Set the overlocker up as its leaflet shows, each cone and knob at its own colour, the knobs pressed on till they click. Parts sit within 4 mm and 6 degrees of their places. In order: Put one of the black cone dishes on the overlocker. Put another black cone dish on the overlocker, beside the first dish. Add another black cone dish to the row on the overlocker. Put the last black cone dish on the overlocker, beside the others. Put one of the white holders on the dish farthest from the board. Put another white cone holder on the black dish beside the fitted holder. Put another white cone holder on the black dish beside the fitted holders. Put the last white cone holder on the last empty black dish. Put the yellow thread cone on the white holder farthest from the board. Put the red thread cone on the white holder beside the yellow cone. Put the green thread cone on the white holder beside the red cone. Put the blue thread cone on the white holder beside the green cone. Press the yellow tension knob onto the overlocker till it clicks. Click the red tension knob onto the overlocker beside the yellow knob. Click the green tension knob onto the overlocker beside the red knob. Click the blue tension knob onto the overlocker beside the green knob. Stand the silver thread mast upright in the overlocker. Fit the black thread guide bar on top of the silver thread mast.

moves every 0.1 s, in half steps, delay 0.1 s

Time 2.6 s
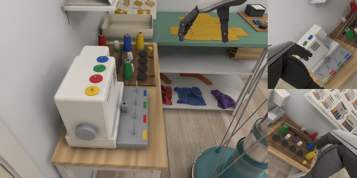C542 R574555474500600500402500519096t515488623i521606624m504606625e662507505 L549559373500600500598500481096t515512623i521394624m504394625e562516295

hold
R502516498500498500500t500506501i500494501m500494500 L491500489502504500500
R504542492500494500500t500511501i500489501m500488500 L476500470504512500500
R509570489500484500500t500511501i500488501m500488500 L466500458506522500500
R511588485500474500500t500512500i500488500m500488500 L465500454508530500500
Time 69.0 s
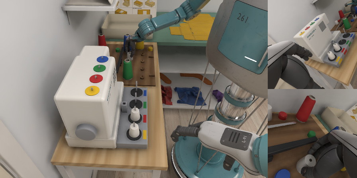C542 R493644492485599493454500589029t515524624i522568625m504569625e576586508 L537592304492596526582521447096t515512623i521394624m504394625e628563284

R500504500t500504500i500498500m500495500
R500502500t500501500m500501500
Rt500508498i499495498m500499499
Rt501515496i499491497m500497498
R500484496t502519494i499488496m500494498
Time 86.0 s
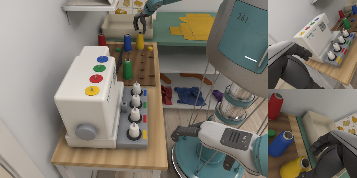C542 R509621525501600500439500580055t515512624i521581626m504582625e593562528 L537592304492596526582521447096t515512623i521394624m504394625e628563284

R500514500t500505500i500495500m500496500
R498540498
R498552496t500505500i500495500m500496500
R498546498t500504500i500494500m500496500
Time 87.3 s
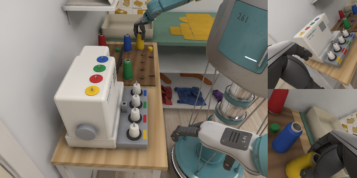C542 R509630523501600500440500580036t515520624i521570625m504572625e591565527 L537592304492596526582521447096t515512623i521394624m504394625e628563284

R479444421500488500500t502518496i500487497m501495498
R476446406500478500500t503520496i500486497
R476446400500474500500m500494498
R478450398500470500500
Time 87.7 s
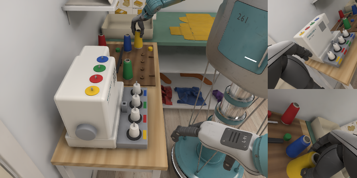C542 R504619506500600501431500573036t515520624i522570626m504572625e582563527 L537592304492596526582521447096t515512623i521394624m504394625e628563284

R480454397500468500500e432476498
R480458395498468498500e424472495
R482460395498466498500e423476487
R486464393498466500500e427486480
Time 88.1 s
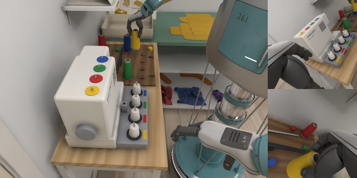C542 R501610487500600501418500558035t515521624i522570626m504571625e570560527 L537592304492596526582521447096t515512623i521394624m504394625e628563284

R488466393498464500500e434506468
R491468391498464500500
R493472387498462500500
R493474387498462500500
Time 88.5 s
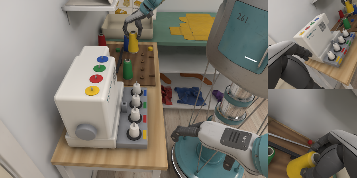C542 R498603464500600501406500535035t515521624i522571626m504571625e556561520 L537592304492596526582521447096t515512623i521394624m504394625e628563284

R495478387498462500500
R499482388498462500500
R501484388498462500500
R503486388500464500500
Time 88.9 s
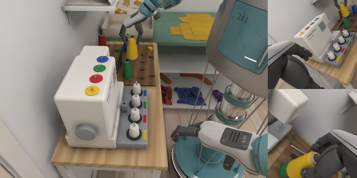C542 R497598441500600501400500508035t515521624i522571626m504571625e545571505 L537592304492596526582521447096t515512623i521394624m504394625e628563284

R505488386500464500500
R507492386498464500500
R509494386498464500500
R509496386498466500500
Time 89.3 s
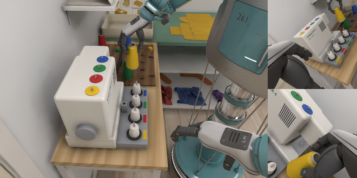C542 R498596417500600501402501481035t515521624i522571626m504571625e537577487 L537592304492596526582521447096t515512623i521394624m504394625e628563284

R509498386498466500500
R511502386498468500500e481496423
R511504388498470500500
R509508388498472500500
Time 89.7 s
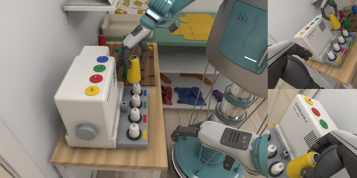C542 R500596393500600501409501458035t515521624i522571626m504571625e532577469 L537592304492596526582521447096t515512623i521394624m504394625e628563284

R507512386498472500500t503520495i498485496
R503518388498480502500
R501524390498490502500
R496528400498496500500
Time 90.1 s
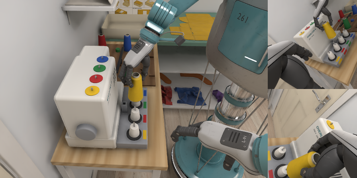C542 R501598369500600501419501442035t515521624i521571626m504571625e531576451 L537592304492596526582521447096t515512623i521394624m504394625e628563284

R491528417
R491524447
R495512478
hold
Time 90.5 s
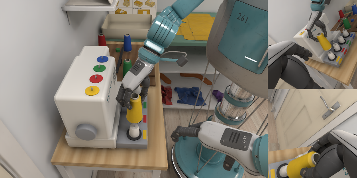C542 R500604351500600501420501440035t515521624i520571626m503571625e534573435 L537592304492596526582521447096t515512623i521394624m504394625e628563284

hold
hold
R496506500498500500500
R496510500496500498500
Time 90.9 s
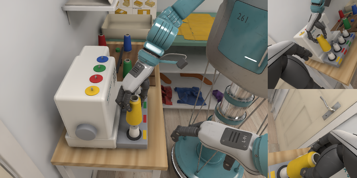C542 R500604351500600500420500440035t515521624i520571626m503571625e534573435 L537592304492596526582521447096t515512623i521394624m504394625e628563284

R496514500
R498516500
R500522500
R502530500t501520495i500485496m501495499
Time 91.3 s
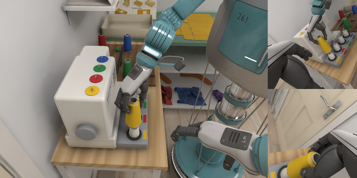C542 R499607350501600499420500440035t515521624i520571626m503571625e534574436 L537592304492596526582521447096t515512623i521394624m504394625e628563284

R500540500
R500548500
R500550500
R500548500e506508502
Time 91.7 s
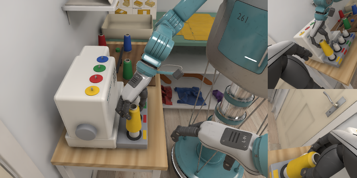C542 R499615350501600499420500440035t514521624i521570626m504572625e536577436 L537592304492596526582521447096t515512623i521394624m504394625e628563284

R500534500
R500518500
R500508500
hold
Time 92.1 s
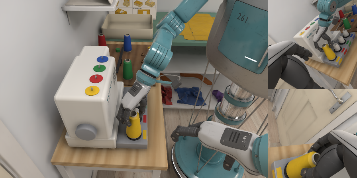C542 R499622350501600499420500440035t514521624i521570626m504572625e538578437 L537592304492596526582521447096t515512623i521394624m504394625e628563284

hold
Rt502515497i499489497m500495499
Rt501505499i500496499m500498499
R500500502t500499500i500501500m500501500
Rt500499500i500501500m500502500
R500498500t500499500i500502500m500502500
R500492500t500498500i500502500m500503500
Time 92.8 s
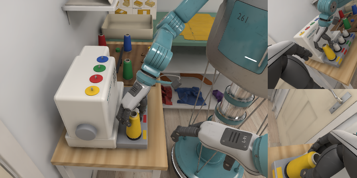C542 R499622350501600499420500440039t514519624i521572626m504573625e538579437 L537592304492596526582521447096t515512623i521394624m504394625e628563284

R502466504t500495500i500507500m500505500
R503442514t501493500i500509500m500507500
R507434547498504500500m500506500
R511444579496510500500t501497500
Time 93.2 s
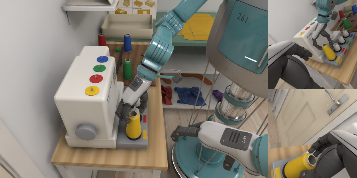C542 R500616352501600498420500440049t514514624i521579626m504578625e536578438 L537592304492596526582521447096t515512623i521394624m504394625e628563284

R512466603492518500500i500501500
R509484613490522501500
R503498616490524501500e513522611
R497504616490526499500e519514611
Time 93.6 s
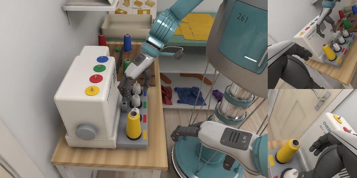C542 R502608371499600493414496449056t515511624i521582626m504582625e536582456 L537592304492596526582521447096t515512623i521394624m504394625e628563284

R491506618488528499500e529508612
R487506617486530501500e535502610
R483508615486530501500e537494608
R479508613486530501500e540484605
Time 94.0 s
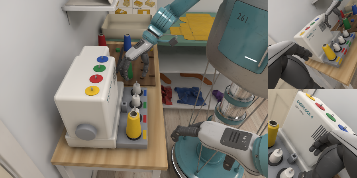C542 R500608395496599483406491468056t515511624i521582626m504582625e541584480 L537592304492596526582521447096t515512623i521394624m504394625e628563284

R475506613486530501500
R473506613486532503500
R471506612486532503500
R469504610486532503500
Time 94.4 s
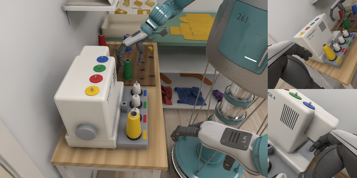C542 R495609419490596474401488491056t515511624i521582626m504582625e551579501 L537592304492596526582521447096t515512623i521394624m504394625e628563284

R467504610486532501500e538448572
R467506610486534501500e536444564
R467508610484534503500
R467508608484532503500
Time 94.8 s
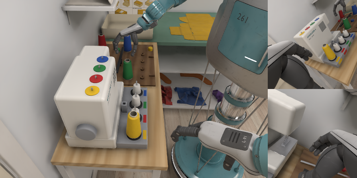C542 R488610442482593467402487516056t515511624i521582626m504582625e559568517 L537592304492596526582521447096t515512623i521394624m504394625e628563284

R467508608486532503500
R467506608486532503500
R467508608486532501500
R467510608486532501500e533498512
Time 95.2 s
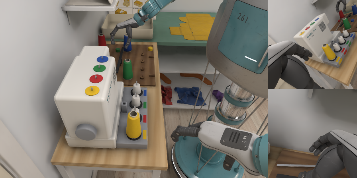C542 R481611465472588461409488540056t515511624i521582626m504582625e568561525 L537592304492596526582521447096t515512623i521394624m504394625e628563284

R467510608486532503500e530502508
R467512610488530503500e526506504
R467514608488528501500e516506501
R467514606488528501500e506506498
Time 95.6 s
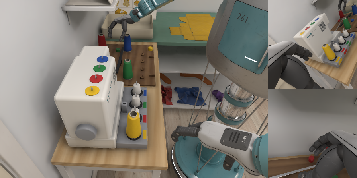C542 R474613488462583460420492560056t515511624i521582626m504582625e574561527 L537592304492596526582521447096t515512623i521394624m504394625e628563284

R463516606488528503500e494502498
R456518601488526503500
R444524591490522501500
R433524576494518502500
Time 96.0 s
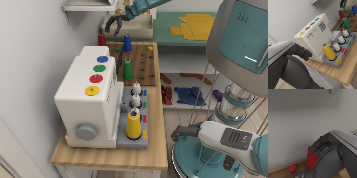C542 R465617510453579460433498575056t515511624i521582626m504582625e573561527 L537592304492596526582521447096t515512623i521394624m504394625e628563284

R429522548498510502500
R435516516500504500500
R458508499
hold
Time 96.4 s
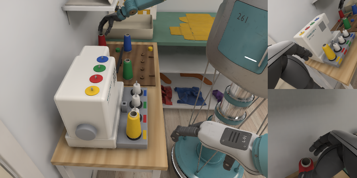C542 R451621521449577461440501580056t515511624i521582626m504582625e560562521 L537592304492596526582521447096t515512623i521394624m504394625e628563284

hold
R500500500
hold
hold
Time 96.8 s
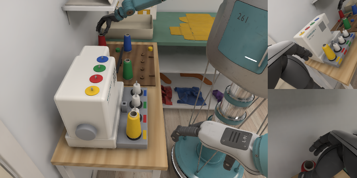C542 R449622521449577462440500580056t515511624i521582626m504582625e558563520 L537592304492596526582521447096t515512623i521394624m504394625e628563284

R500524498t500506500i500495500m500495500
R500548498
R500552498i500495500m500495500
R500538500t500504500i500494500m500495500
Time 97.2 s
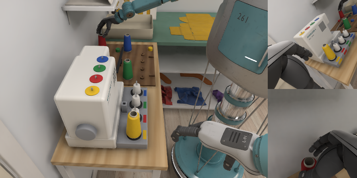C542 R449627520449577461440501580048t515515624i521579626m504578625e557566518 L537592304492596526582521447096t515512623i521394624m504394625e628563284

R502520500t500504500i500494500m500495500
R500508500i500494499m500496500
R500502500t500504500i500494500m500501500
Rt500502500i500497500m500499500
